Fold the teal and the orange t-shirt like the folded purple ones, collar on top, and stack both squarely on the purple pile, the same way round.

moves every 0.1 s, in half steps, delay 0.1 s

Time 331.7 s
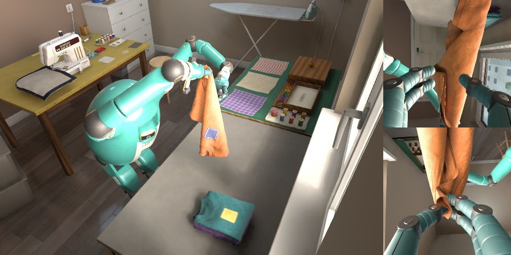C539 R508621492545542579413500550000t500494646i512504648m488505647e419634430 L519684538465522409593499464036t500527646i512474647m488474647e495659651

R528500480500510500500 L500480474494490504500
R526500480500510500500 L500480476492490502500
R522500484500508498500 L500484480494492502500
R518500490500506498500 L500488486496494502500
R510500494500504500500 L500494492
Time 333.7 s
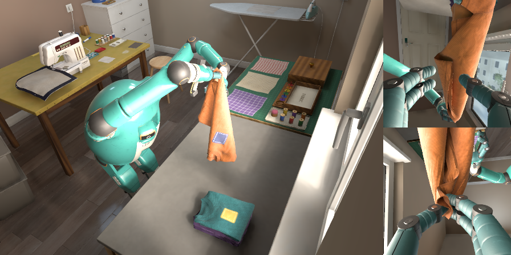C539 R517621486553542574419500558000t500495646i512504648m488505647e422634432 L520678531474514405596500473035t500527646i512474647m488474647e497660650

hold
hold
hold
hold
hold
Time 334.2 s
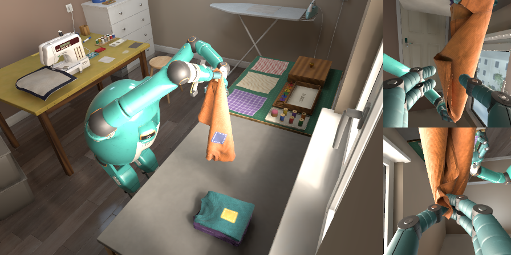C539 R517621486553542574419500558000t500495646i512504648m488505647e422634432 L520678531474514405596500473035t500527646i512474647m488474647e497660650

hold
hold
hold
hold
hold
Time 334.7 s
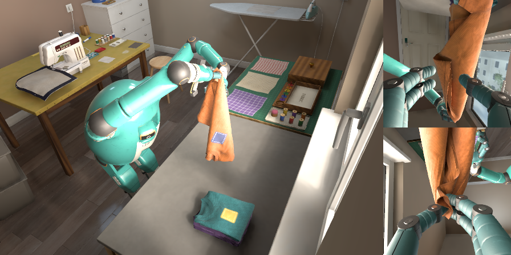C539 R517621486553542574419500558000t500495646i512504648m488505647e422634432 L520678531474514405596500473035t500527646i512474647m488474647e497660650

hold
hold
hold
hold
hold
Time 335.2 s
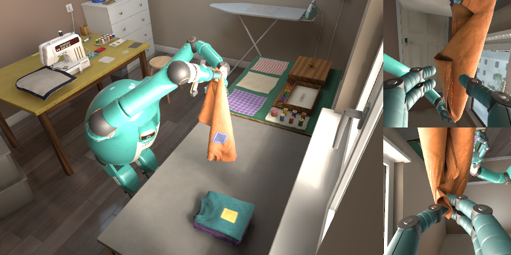C539 R517621486553542574419500558000t500495646i512504648m488505647e422634432 L520678531474514405596500473035t500527646i512474647m488474647e497660650

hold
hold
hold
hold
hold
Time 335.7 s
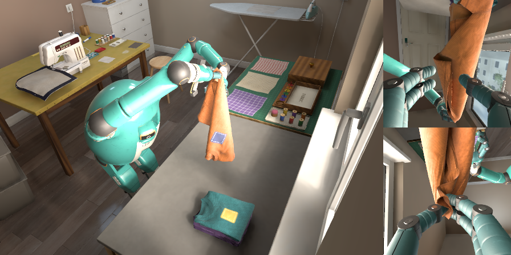C539 R517621486553542574419500558000t500495646i512504648m488505647e422634432 L520678531474514405596500473035t500527646i512474647m488474647e497660650

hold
L504494496500504500500
L510490490498510500500
L518484484498514500500
L522480482500518500500
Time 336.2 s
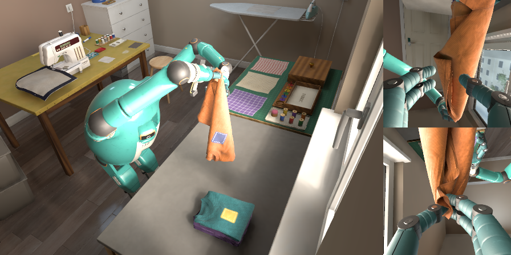C539 R517621486553542574419500558000t500495646i512504648m488505647e422634432 L522676529468514406595500467035t500527646i512474647m488474647e502665648

L522478480500520500500
L520478478500520502500
L516480476498520502500
L514482476498520500500
L512482474500520500500
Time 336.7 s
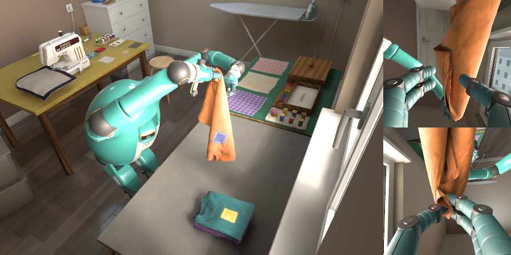C539 R517621486553542574419500558000t500495646i512504648m488505647e422634432 L526671523450513414587500450035t500527646i512474647m488474647e517677636

L510482474500520500500
L506482474500520500500
L502484476500520500500
L500484476498520500500
L498484474498520502500
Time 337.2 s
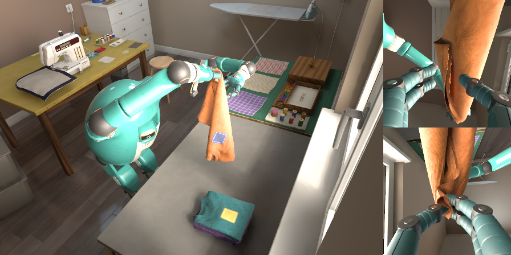C539 R517621486553542574419500558000t500495646i512504648m488505647e422634432 L527666516435513425575500434035t500527646i512474647m488474647e526681620

L496484472500520502500
L494484470500520500500
L492484468498520500500
L492486470498518502500
L492492474500516502500
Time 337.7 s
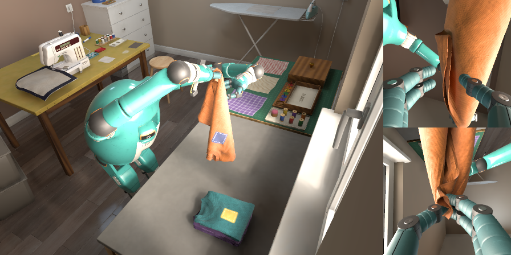C539 R517621486553542574419500558000t500495646i512504648m488505647e422634432 L526662509423511437563500422035t500527646i512474647m488474647e531682606

L490496478500512500500
L482498486498508500500
L472500492
L468500494500500500500
L466500494
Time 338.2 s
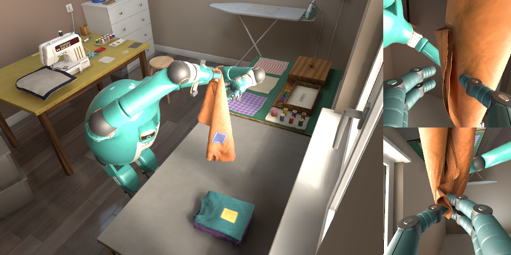C539 R517621486553542574419500558000t500495646i512504648m488505647e422634432 L521662505418510444556500417035t500527646i512474647m488474647e532682597

L468500494e498494514
L470502494
L476502494
L484504496
L492502498
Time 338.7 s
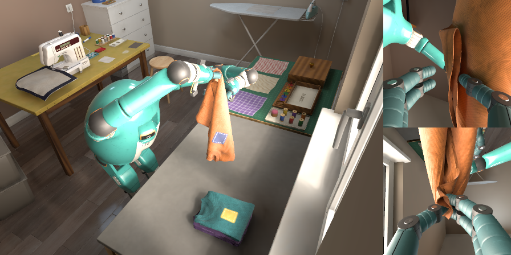C539 R517621486553542574419500558000t500495646i512504648m488505647e422634432 L513662503418511444557500418035t500527646i512474647m488474647e532682600

hold
hold
hold
hold
hold
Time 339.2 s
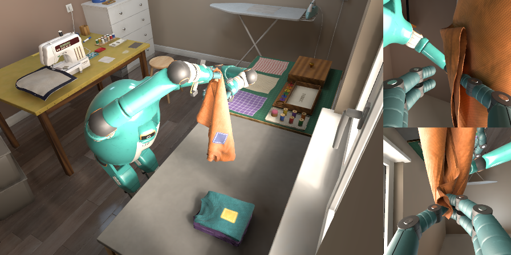C539 R517621486553542574419500558000t500495646i512504648m488505647e422634432 L512662503418511444557500418035t500527646i512474647m488474647e532682600

hold
hold
hold
hold
hold
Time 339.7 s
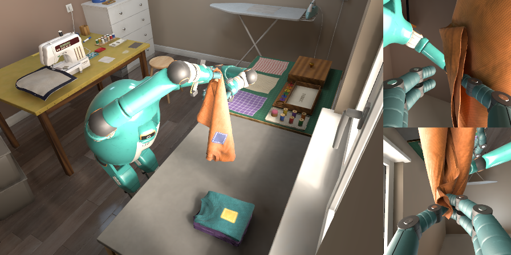C539 R517621486553542574419500558000t500495646i512504648m488505647e422634432 L512662503418511444557500418035t500527646i512474647m488474647e532682600

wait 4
L494502498500502500500
L490504496500506500500
L486510494500510500500
L486512494500512500500
L488516496500508500500
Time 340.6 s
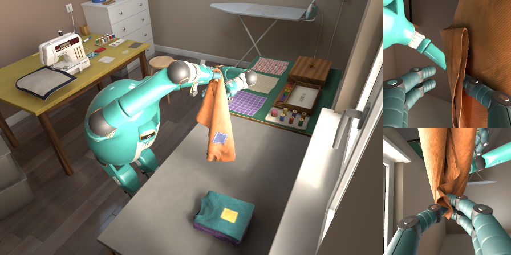C539 R517621486553542574419500558000t500495646i512504648m488505647e422634432 L510664502415511448552500415035t500527646i512474647m488474647e532683597

L492516498500504500500
L494518500
L496520502
L496522502
L496524500
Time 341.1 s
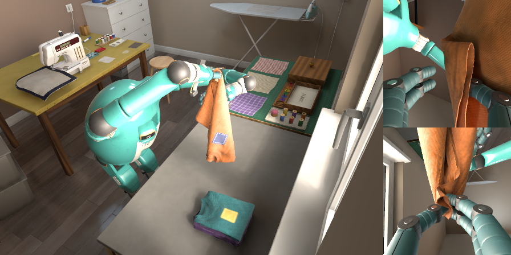C539 R517621486553542574419500558000t500495646i512504648m488505647e422634432 L508668502414510451550500413035t500527646i512474647m488474647e532685597

L498524500
L498524500
L498522500
L500518500
hold
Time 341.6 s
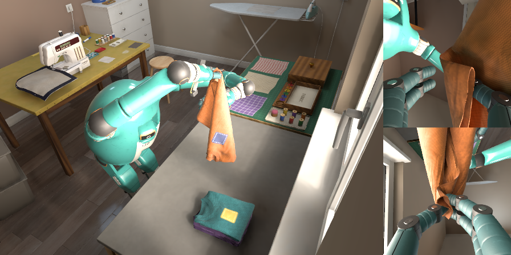C539 R517621486553542574419500558000t500495646i512504648m488505647e422634432 L507674502414510450550500413035t500527646i512474647m488474647e532688599

hold
L500500500
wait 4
L502500500t500497500i500503500m500503500
L504500500t500495499i500504499m500504499
L506500502t500497500i500504500m500504500
L506500502t500497499i500503499m500503499
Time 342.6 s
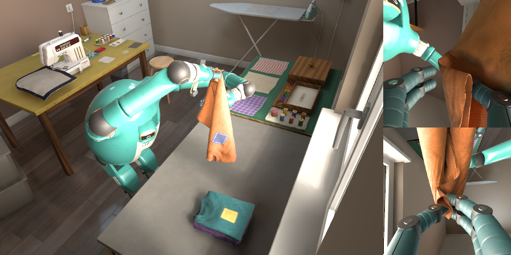C539 R517621486553542574419500558000t500495646i512504648m488505647e422634432 L508675502414510451550500413029t500524645i512477646m488477646e532689598

L506500502t500490497i500508498m500508498
L506500500t500496500i500505500m500505500
L506500500t500498501
L504500502t500499502i500502501m500502501
L504500502t500497501i500504501m500504501
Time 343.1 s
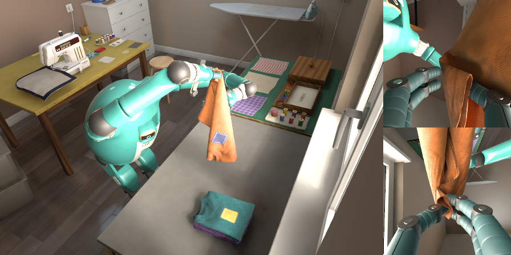C539 R517621486553542574419500558000t500495646i512504648m488505647e422634432 L510675503414510450550500413018t500518645i512483646m488483646e532689598

L506500502t500496500i500504500m500504500
L506500500t500495500i500505500m500505500
L504500500t500495500i500506500m500506500
L502500500t500495500
Lt500495500i500505500m500505500
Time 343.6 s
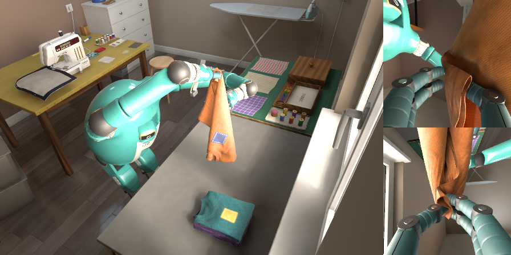C539 R517621486553542574419500558000t500495646i512504648m488505647e422634432 L511675503414510451550500413007t500513645i512489647m488489647e532689598

Lt500495500i500506500m500506500
Lt500495500i500506500m500506500
Lt500495500i500506500m500506500
Lt500494499i500506499m500506499
Lt500492496i500508496m500508496
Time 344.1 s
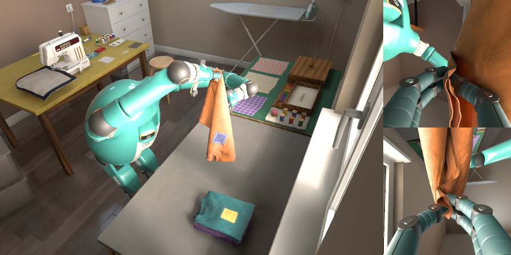C539 R517621486553542574419500558000t500495646i512504648m488505647e422634432 L511675503414510450550500413000t500508647i512494648m488494648e532689598

Lt500482491i500515493m500515493
Lt500475486i500521489m500520489
Lt500475485i500521489m500520489
hold
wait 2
L504496506
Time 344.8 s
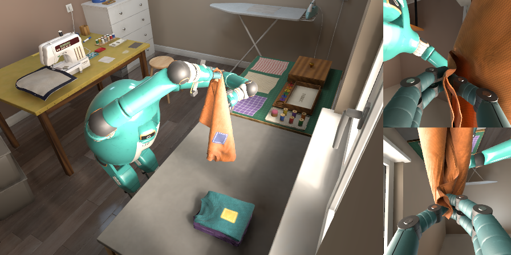C539 R517621486553542574419500558000t500495646i512504648m488505647e422634432 L511675503414510450550500413000t500507646i512495648m488496647e532689598

L506490512502496498500
L510484520502492496500
L510480524502492494500
L512480526504492496500
L512480526504490496500
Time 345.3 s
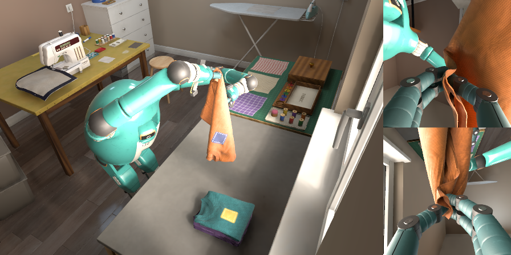C539 R517621486553542574419500558000t500495646i512504648m488505647e422634432 L513672507417514446554500416000t500507646i512495648m488496647e532686603

L512480526502490496500t500476486
L512480528502492496500
L512480528504492496500
L512480526504492494500
L510484520502492496500
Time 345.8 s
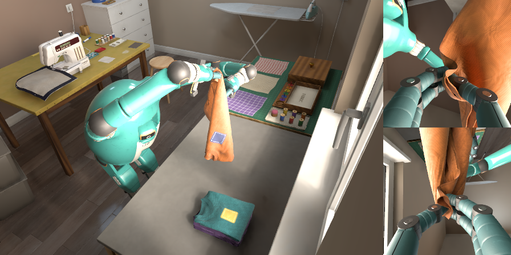C539 R517621486553542574419500558000t500495646i512504648m488505647e422634432 L517666515423520439562500421000t500507646i512495648m488496647e529680612

L506488514502494498500
L504494508
hold
hold
hold
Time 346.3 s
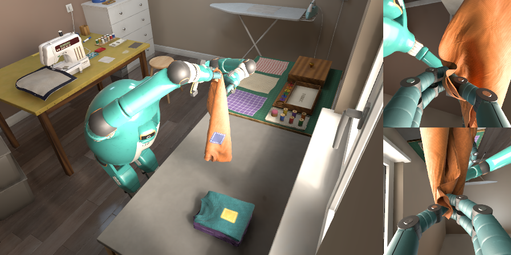C539 R517621486553542574419500558000t500495646i512504648m488505647e422634432 L518664517425521438564500423000t500507646i512495648m488496647e528679615

hold
hold
hold
hold
hold
hold
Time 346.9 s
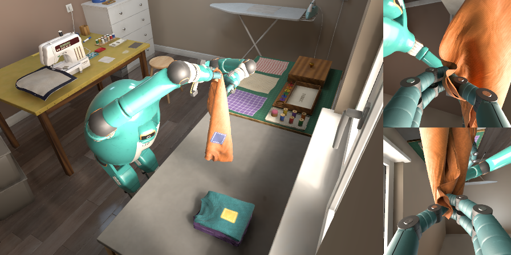C539 R517621486553542574419500558000t500495646i512504648m488505647e422634432 L518664517425521438564500423000t500507646i512495648m488496647e528679615

hold
hold
hold
hold
hold
hold
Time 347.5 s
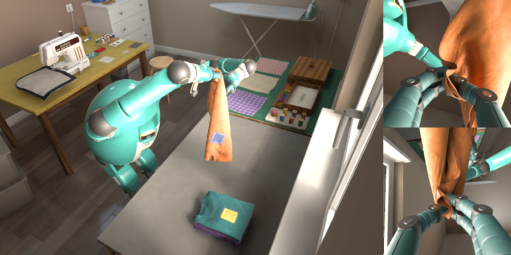C539 R517621486553542574419500558000t500495646i512504648m488505647e422634432 L518664517425521438564500423000t500507646i512495648m488496647e528679615

hold
R498502502500500502500 L508492504498498492500
R494506504502502504500 L518482508496496484500
R490508508502504508500 L528472512492494478500
R488510510504506510500 L536466514490492472500
R488512514504506510500 L538464515490492468500
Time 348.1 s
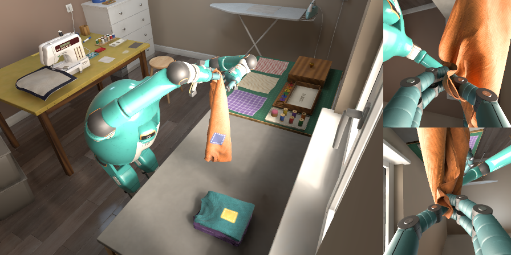C539 R516622487552543574419497559000t500495646i512504648m488505647e421634431 L522661519429526435565492425000t500507646i512495648m488496647e528676615

R488512516504506510500 L538466515492492468500
R488512518504506510500 L538468513492492468500e492470502
R488512520506504510500 L538470513490492468500
R488510522506504510500e496502496 L536472510490490468500
R488510524504506512500e498504496 L534474508490490468500
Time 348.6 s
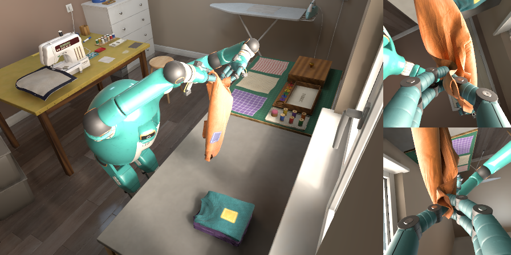C539 R513626491552545573423487563000t500495646i512504648m488505647e418633430 L532653522444540428564466431000t500507646i512495648m488496647e526669615

R488512524504506510500e498504496 L532474506490492468500
R488512526506506510500e498504496 L532478504492492468500
R486512526508508514500e496500498 L532480500492496468500
R486512528512512520500e496498500 L532482500492500468500
R486512532514514522500t500523486e498498500 L532486498494504468500
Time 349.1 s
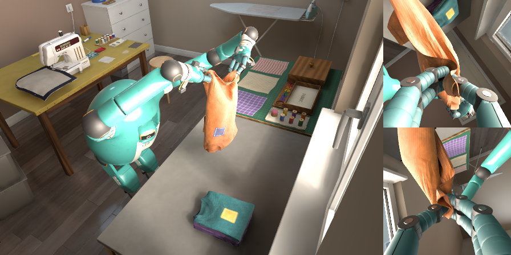C539 R509629498551547572430475566000t500495646i512504648m488504647e417633429 L542646523462548421555443439000t500507646i512495648m488496647e525664614

R486512536516516524500e498496502 L532484498494506466500
R485512538516516524500e498494504 L530484498496506466500
R487512540516516524500e502494506 L528486498496504468500
R487512544516516524500e506496506 L528486498494506468500
R485512548516516526500e508496508 L530488498494506466500
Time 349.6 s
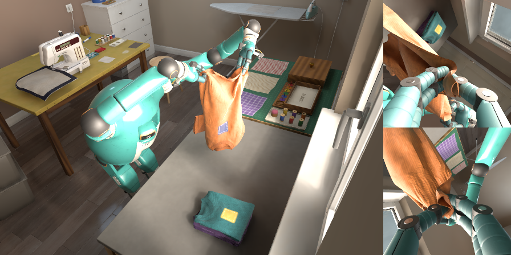C539 R505633509551548571450450570000t500495646i512504648m488504647e417632431 L551642523475554420529425440000t500507646i512495648m488496647e526660608

R485512550516516526500e510494510 L528488496494506466500
R485512552516516524500e510492512 L528490496494504466500
R485512556516516524500e514492512 L526492496494504466500
R487512554516516524500e514490516 L526494496496506468500
R489508544514512518500 L522496496496504474500
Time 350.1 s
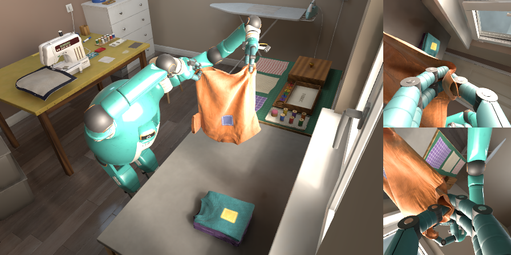C539 R502636521550550571472432568000t500495646i512504648m488504647e420630433 L558640522487556418503418443000t500507646i512495648m488496647e526658606

R492508532510510514500 L514500496498502482500
R494502516 L506498498498502490500
R498500506
hold
hold
